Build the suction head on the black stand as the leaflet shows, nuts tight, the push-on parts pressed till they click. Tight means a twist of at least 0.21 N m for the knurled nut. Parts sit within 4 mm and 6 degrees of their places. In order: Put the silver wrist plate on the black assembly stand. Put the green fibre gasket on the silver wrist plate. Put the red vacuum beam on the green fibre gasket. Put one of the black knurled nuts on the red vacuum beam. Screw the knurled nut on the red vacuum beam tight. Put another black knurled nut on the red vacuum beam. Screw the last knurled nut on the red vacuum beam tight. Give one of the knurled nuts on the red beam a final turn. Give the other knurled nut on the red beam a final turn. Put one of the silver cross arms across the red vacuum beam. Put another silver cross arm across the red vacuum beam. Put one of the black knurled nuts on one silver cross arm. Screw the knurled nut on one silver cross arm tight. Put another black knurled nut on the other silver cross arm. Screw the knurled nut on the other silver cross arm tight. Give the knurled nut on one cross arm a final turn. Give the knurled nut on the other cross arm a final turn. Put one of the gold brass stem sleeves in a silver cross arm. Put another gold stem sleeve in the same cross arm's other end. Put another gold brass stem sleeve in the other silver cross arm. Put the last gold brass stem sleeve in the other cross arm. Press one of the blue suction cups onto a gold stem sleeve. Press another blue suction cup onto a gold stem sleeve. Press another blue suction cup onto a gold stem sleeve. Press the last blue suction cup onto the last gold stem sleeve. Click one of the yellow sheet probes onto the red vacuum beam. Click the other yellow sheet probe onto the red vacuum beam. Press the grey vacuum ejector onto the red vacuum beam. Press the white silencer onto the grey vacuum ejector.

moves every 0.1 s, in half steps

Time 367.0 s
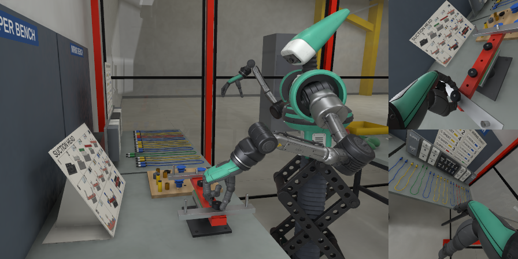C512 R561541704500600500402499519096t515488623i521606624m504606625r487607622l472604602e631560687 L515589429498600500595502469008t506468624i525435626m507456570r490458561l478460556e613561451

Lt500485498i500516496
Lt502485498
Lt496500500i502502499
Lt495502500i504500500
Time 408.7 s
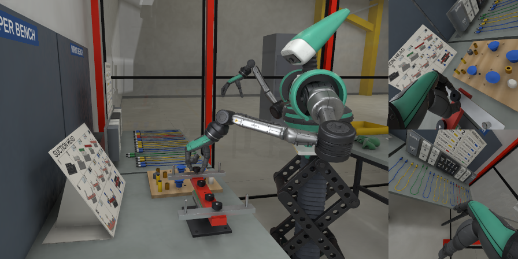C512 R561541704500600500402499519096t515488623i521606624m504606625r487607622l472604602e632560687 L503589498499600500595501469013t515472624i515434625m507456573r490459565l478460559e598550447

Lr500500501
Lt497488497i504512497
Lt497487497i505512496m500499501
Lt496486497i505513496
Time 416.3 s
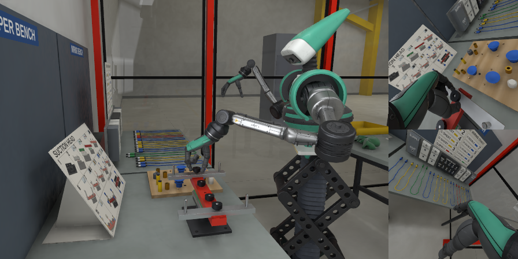C512 R561541704500600500402499519096t515488623i521606624m504606625r487607622l472604602e632560687 L503589498499600500595501469014t514473624i515432625m507455574r490459566l479460560e598550447

Lt501487497i501513497
Lt498489497i502512497
Li503512497
Lt497488497i504512497
Lt496488498i505513497
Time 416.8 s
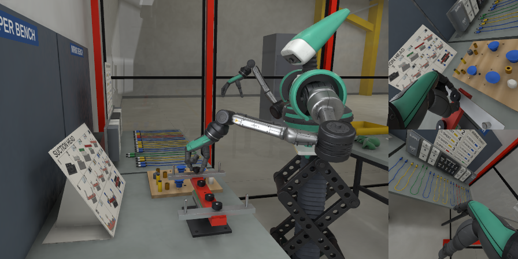C512 R561541704500600500402499519096t515488623i521606624m504606625r487607622l472604602e632560687 L503589498499600500595501469012t512471624i517434625m507455574r490459566l479460560e598550447

Lt496486498i505513497
Lt496485498i504514497
Lt498485498i502514497
Lt500485498i501515496
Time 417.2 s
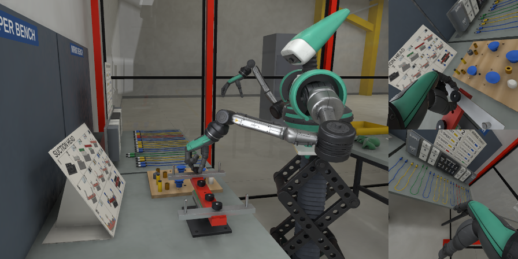C512 R561541704500600500402499519096t515488623i521606624m504606625r487607622l472604602e632560687 L503589499499600500595501469008t504468624i525436626m507455574r490459566l479460560e598550447

hold
Lt496501500i503501500
Lt495504500i504498500
Lt497505500i502497500
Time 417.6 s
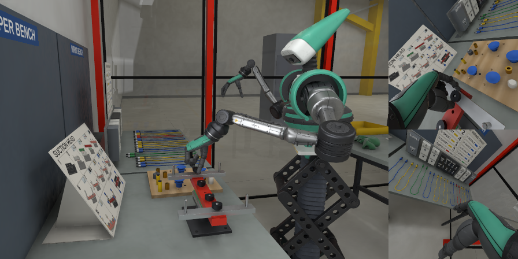C512 R561541704500600500402499519096t515488623i521606624m504606625r487607622l472604602e632560687 L503589498499600500595501469004t499466624i531438626m507455574r490459566l479460560e598550447

Lt503507500i496494500
Lt511509500i489492500
Lt515508500i485493500
Lt513504500i488497500
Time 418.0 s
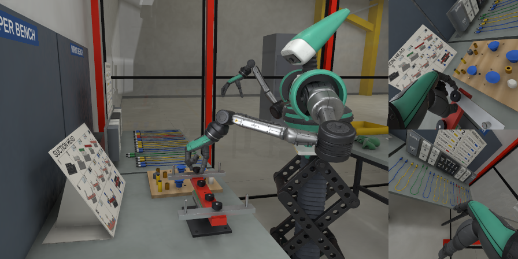C512 R561541704500600500402499519096t515488623i521606624m504606625r487607622l472604602e632560687 L503589498499600500595501469018t508475624i522430626m507455574r490459566l479460560e598550447

Lt508496499i494504499
Lt504489498i499511498
Lt502486497i501514497
Lt498488497i501512497
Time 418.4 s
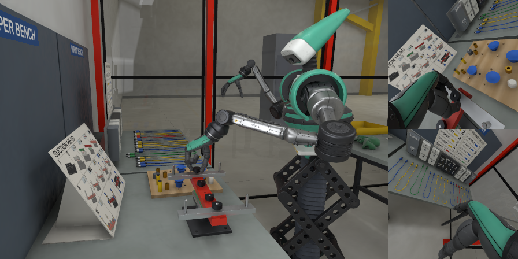C512 R561541704500600500402499519096t515488623i521606624m504606625r487607622l472604602e632560687 L503589498499600500595501469013t515472624i516433625m507455574r490459566l479460560e598550447

Li502512497
Lt497488497i504512497
Lt497487498i505512497
Lt496486498i505513497
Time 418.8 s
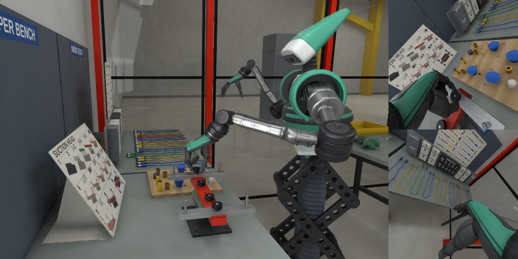C512 R561541704500600500402499519096t515488623i521606624m504606625r487607622l472604602e632560687 L503589498499600500595501469012t510472624i519434625m507455574r490459566l479460560e598550447

Lt497485498i504514497
Lt498485498i503514497
Lt500485498i501514496
Li499513496
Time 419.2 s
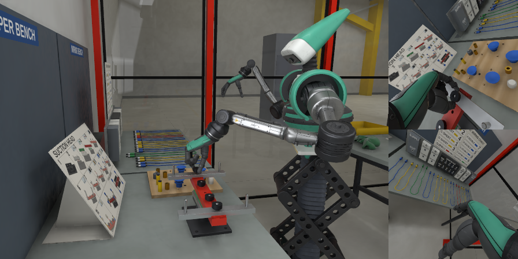C512 R561541704500600500402499519096t515488623i521606624m504606625r487607622l472604602e632560687 L503589499499600500595501469003t501465624i528439625m507455574r490459566l479460560e598550447

Lt497500500i503501500
Lt495503500i504498500
Li504497500
Lt500506500i499495500
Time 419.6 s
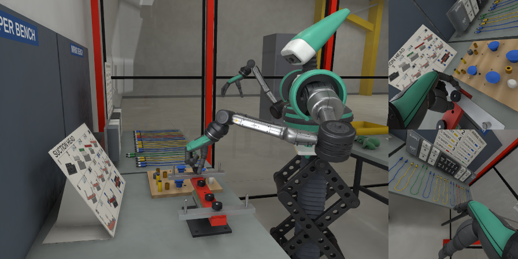C512 R561541704500600500402499519096t515488623i521606624m504606625r487607622l472604602e632560687 L503589498499600500595501469006t497467624i532438625m507455574r490459566l479460560e598550447

Lt508508500i492492500
Lt515509500i486492500
Lt515506500i486495500
Lt509500500i491502500
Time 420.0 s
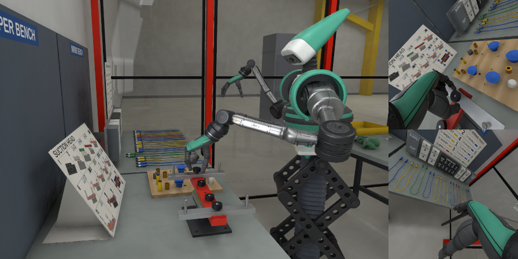C512 R561541704500600500402499519096t515488623i521606624m504606625r487607622l472604602e631560687 L503589498499600500595501469020t513477624i517428625m507455574r490459566l479460560e598550447

Lt504492499i497509499
Lt502486498i500514498
L500500500t499487497i502512497
Lt498489497i502511497
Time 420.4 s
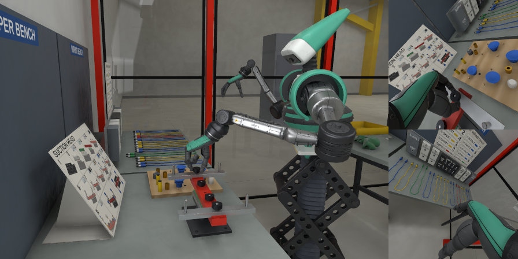C512 R561541704500600500402499519096t515488623i521606624m504606625r487607622l472604602e632560687 L503589498499600500595501469012t514472624i516434625m507455574r490459566l479460560e598550447

Lt497489497i503511497
Lt497488497i504511497
Lt497487498i505512497
Lt497486498i505513497
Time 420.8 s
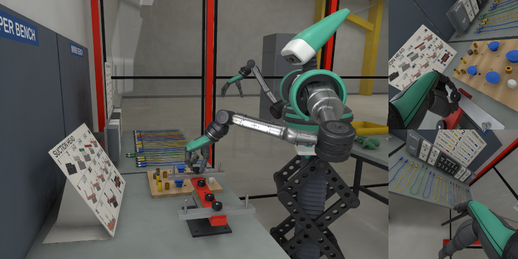C512 R561541704500600500402499519096t515488623i521606624m504606625r487607622l472604602e632560687 L503589499499600500595501469010t508470624i521435625m507455574r490459566l479460560e598550447

Lt498486498i504513497
Lt499485498i502514497
hold
Lt496499500i503502500
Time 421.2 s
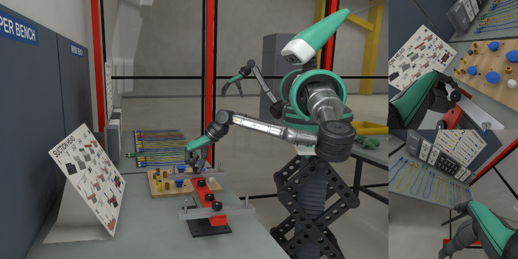C512 R561541704500600500402499519096t515488623i521606624m504606625r487607622l472604602e632560687 L503589499499600500595501469003t502465624i529440626m507455574r490459566l479460560e598550447

Lt495502500i503499500
Lt494503500i504497500
Lt498504500i501496500
Lt505507500i495493500
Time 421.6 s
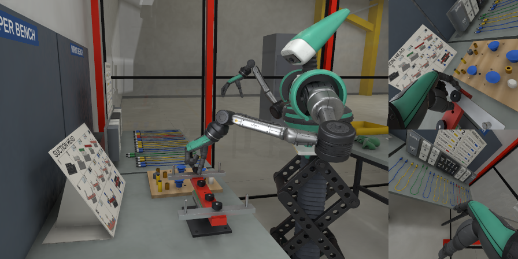C512 R561541704500600500402499519096t515488623i521606624m504606625r487607622l472604602e632560687 L503589498499600500595501469008t497469624i532436626m507455574r490459566l479460560e598550447

Lt513509500i488492500
Lt516508500i485494500
Lt512502499i489499499
Lt506495499i495506499
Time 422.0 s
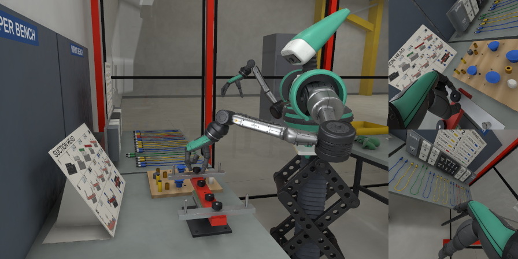C512 R561541704500600500402499519096t515488623i521606624m504606625r487607622l472604602e632560687 L503589498499600500595501469018t514476624i516430625m507455574r490459566l479460560e598550447

Lt503488498i500512498
Lt501486498i501513498
Lt498489498i502511498
hold
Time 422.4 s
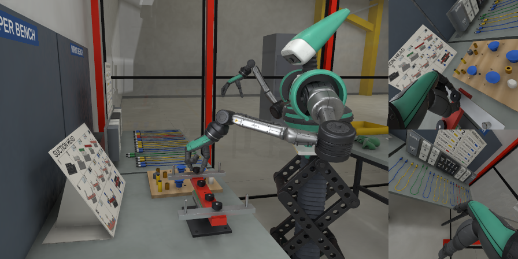C512 R561541704500600500402499519096t515488623i521606624m504606625r487607622l472604602e632560687 L503589498499600500595501469011t514471624i516434626m507455574r490459566l479460560e598550447

Lt497489497i504511496
Lt496488497i504512496
Lt496487498i505512497
Lt497486498i504513497
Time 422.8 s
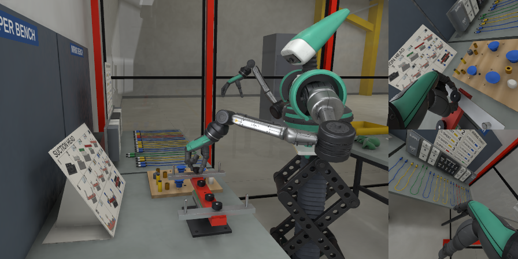C512 R561541704500600500402499519096t515488623i521606624m504606625r487607622l472604602e632560687 L503589499499600500595501469009t507470624i522436625m507455574r490459566l479460560e598550447

Lt498485498i503514497
Lt499486498
Lt501486498i499513496
Lt495500500i503501500
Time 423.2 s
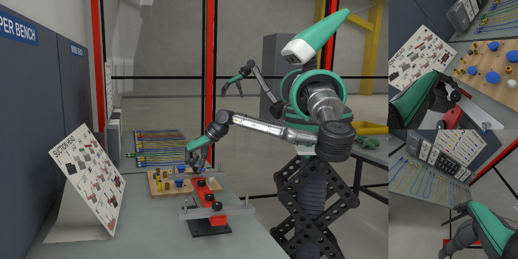C512 R561541704500600500402499519096t515488623i521606624m504606625r487607622l472604602e632560687 L503589499499600500595501469003t502465624i528439625m507455574r490459566l479460560e598550447

Lt494503500i505498500
Lt496504500i503497500
Lt502507500i498494500
Lt510508500i491492500
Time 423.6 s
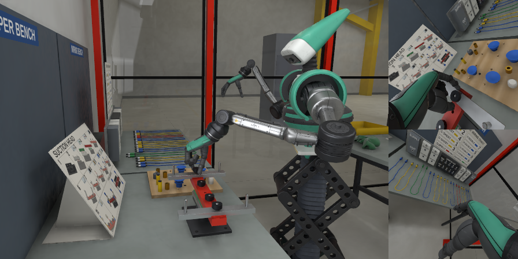C512 R561541704500600500402499519096t515488623i521606624m504606625r487607622l472604602e631560687 L503589498499600500595501469011t499470624i530434625m507455574r490459566l479460560e598550447

Lt515508500i485493500
Lt514504500i487497500
Lt509498499i493503499
Lt504491498i498510498
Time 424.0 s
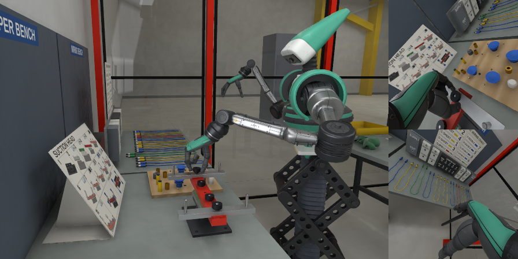C512 R561541704500600500402499519096t515488623i521606624m504606625r487607622l472604602e632560687 L503589498499600500595501469015t515474624i516432625m507455574r490459566l479460560e598550447

Lt502487498i501513498
Lt498489498i501512498
Li502511498
Lt497489497i503511497
Lt496488498i504512497
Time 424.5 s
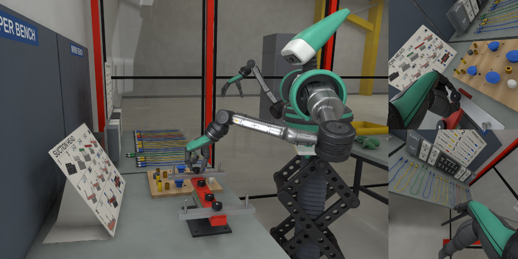C512 R561541704500600500402499519096t515488623i521606624m504606625r487607622l472604602e632560687 L503589499499600500595501469012t513472624i517434625m507455574r490459566l479460560e598550447

Lt496487498i505512497
Lt496486498i505513497
Lt497485497i504514496
Lt499485498i502514497
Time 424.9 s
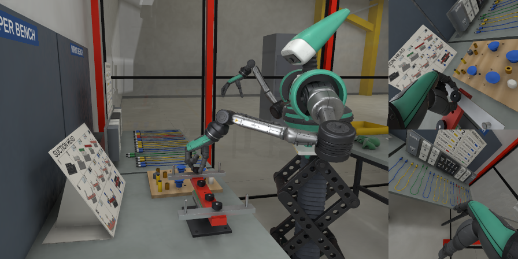C512 R561541704500600500402499519096t515488623i521606624m504606625r487607622l472604602e632560687 L503589499499600500595501469007t505468624i526436626m507455574r490459566l479460560e598550447

Lt500486498i499514496
Lt496499500i502502500
Lt495502500i504499500
Lt495503500i504498500
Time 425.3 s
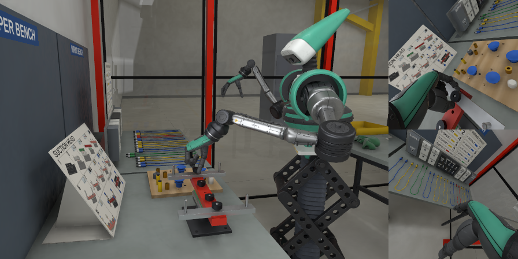C512 R561541704500600500402499519096t515488623i521606624m504606625r487607622l472604602e632560687 L503589499499600500595501469004t499466624i531439626m507455574r490459566l479460560e598550447

Lt499505500i500496500
Lt507508500i493493500
L500500500t514509500i487492500
Lt515507500i485494500
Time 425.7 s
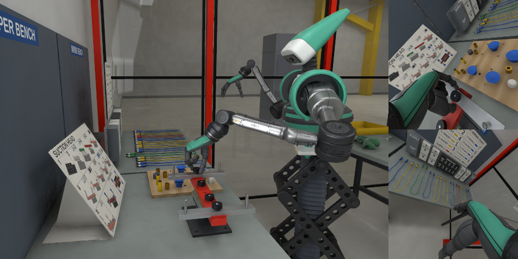C512 R561541704500600500402499519096t515488623i521606624m504606625r487607622l472604602e631560687 L503589498499600500595501469013t502472624i527433626m507455574r490459566l479460560e598550447

Lt510501499i490500499
Lt505493499i496507499
Lt502487498i500513498
Lt502487498i501513498
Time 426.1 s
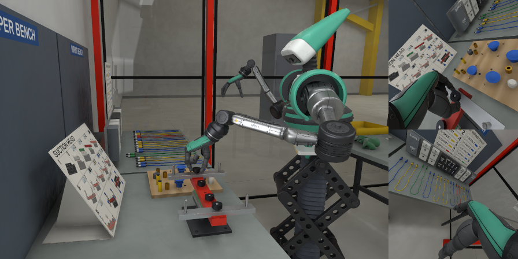C512 R561541704500600500402499519096t515488623i521606624m504606625r487607622l472604602e632560687 L503589498499600500595501469013t514472624i515433625m507455574r490459566l479460560e598550447

Lt498489497i502512497
Li503512497
Lt497488497i504512496
Lt496487498i505512497
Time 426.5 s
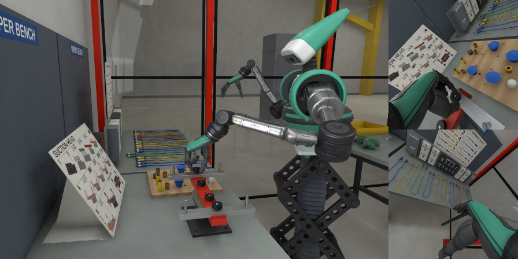C512 R561541704500600500402499519096t515488623i521606624m504606625r487607622l472604602e632560687 L503589498499600500595501469011t511471624i518434625m507455574r490459566l479460560e598550447

Lt496486498i505513497
Lt497485498i504514497
Lt498485498i502514497
Lt500485498i500515496
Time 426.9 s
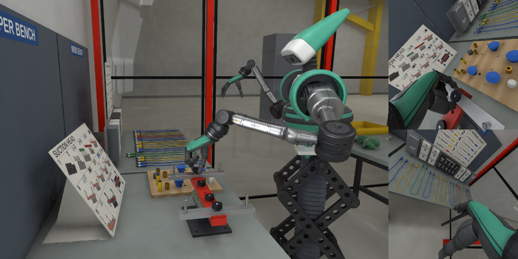C512 R561541704500600500402499519096t515488623i521606624m504606625r487607622l472604602e632560687 L503589498499600500595501469005t503466624i527437626m507455574r490459566l479460560e598550447

hold
Lt496501500i504501499
Lt495504500i505499500
Lt497505500i503497500
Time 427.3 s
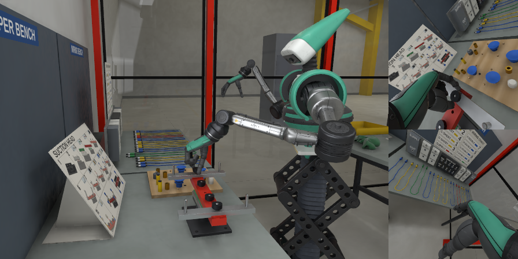C512 R561541704500600500402499519096t515488623i521606624m504606625r487607622l472604602e632560687 L503589498499600500595501469006t497467624i533438625m507455574r490459566l479460560e598550447

Lt503507500i496494500
Lt511509500i489492500
Lt516508500i485493500
Lt513504500i488497500
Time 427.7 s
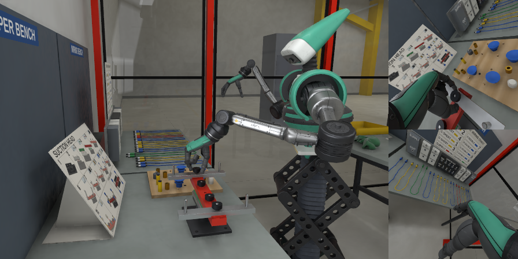C512 R561541704500600500402499519096t515488623i521606624m504606625r487607622l472604602e632560687 L503589498499600500595501469019t511476624i519429626m507455574r490459566l479460560e598550447

Lt507496499i493504499
Lt503489498i499511498
Lt502486497i501514497
Lt499488498i502512498
Lt497489498
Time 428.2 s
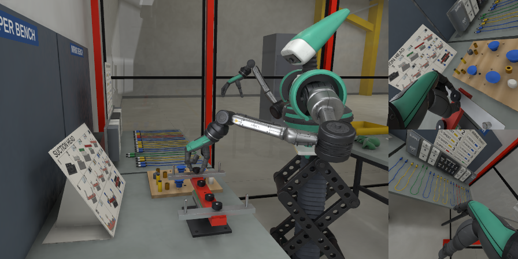C512 R561541704500600500402499519096t515488623i521606624m504606625r487607622l472604602e632560687 L503589498499600500595501469012t514472624i515434625m507455574r490459566l479460560e598550447

Lt497488497i504512497
Lt496488497i504512496
Lt497487497i505513496
Lt497486498i504514497
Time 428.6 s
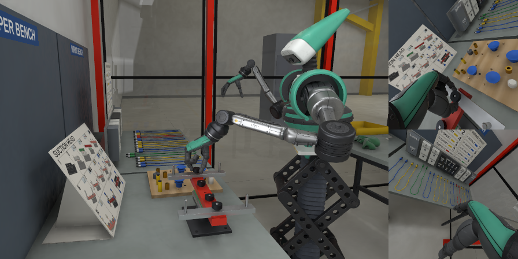C512 R561541704500600500402499519096t515488623i521606624m504606625r487607622l472604602e632560687 L503589498499600500595501469011t508471624i521435625m507455574r490459566l479460560e598550447

Lt498485498i503514497
Lt500485499i501514497
Li500514496
Lt497499500i503502499
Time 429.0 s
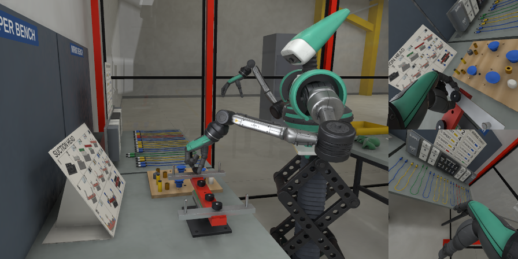C512 R561541704500600500402499519096t515488623i521606624m504606625r487607622l472604602e632560687 L503589499499600500595501469003t501465624i529439625m507455574r490459566l479460560e598550447

Lt495503500i504498500
Lt496504500i503497500
Lt501506500i499495500
Lt509508500i492492500
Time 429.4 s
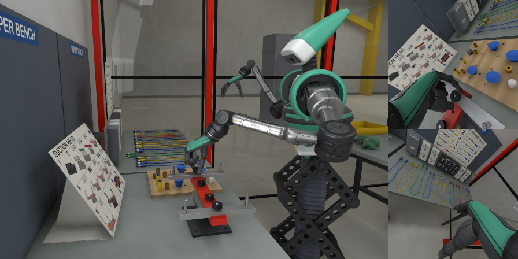C512 R561541704500600500402499519096t515488623i521606624m504606625r487607622l472604602e632560687 L503589498499600500595501469007t496468624i532437625m507455574r490459566l479460560e598550447

Lt515508500i486492500
Lt515506500i486495500
Lt509500499i491501499
Lt504492499i497509499
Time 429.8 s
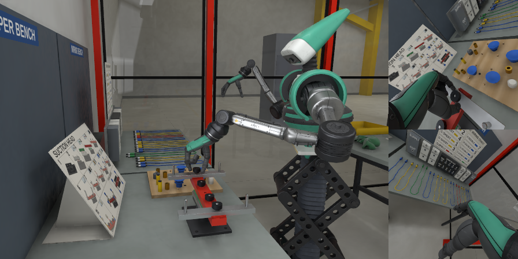C512 R561541704500600500402499519096t515488623i521606624m504606625r487607622l472604602e632560687 L503589498499600500595501469019t514476624i516429625m507455574r490459566l479460560e598550447

Lt502487498i501514498
Lt499488498i502513498
Lt498489497
Lt497488497i503511497
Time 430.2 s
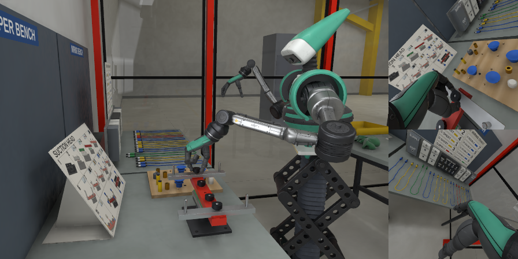C512 R561541704500600500402499519096t515488623i521606624m504606625r487607622l472604602e632560687 L503589498499600500595501469012t514472624i516434625m507455574r490459566l479460560e598550447

Lt497488497i504511497
Lt497487498i505512497
Lt497486498i504512497
Lt498485498i503513497
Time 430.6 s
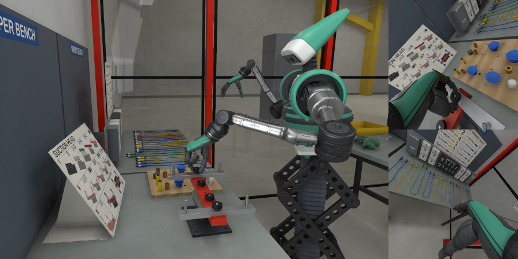C512 R561541704500600500402499519096t515488623i521606624m504606625r487607622l472604602e632560687 L503589498499600500595501469009t507470624i523436625m507455574r490459566l479460560e598550447

Lt499485498i502513497
Li500513496
Lt496499500i503502500
Lt495502500i504499500
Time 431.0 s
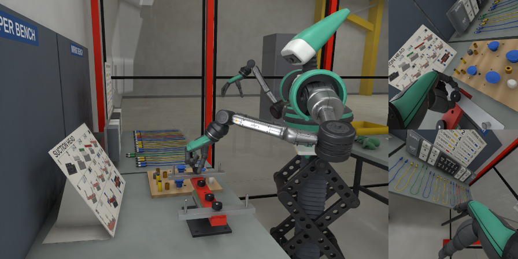C512 R561541704500600500402499519096t515488623i521606624m504606625r487607622l472604602e632560687 L503589499499600500595501469003t501465624i529439625m507455574r490459566l479460560e598550447

Lt494503500i504498500
Lt498504500i501496500
Lt505507500i495493500
Lt513508500i488492500
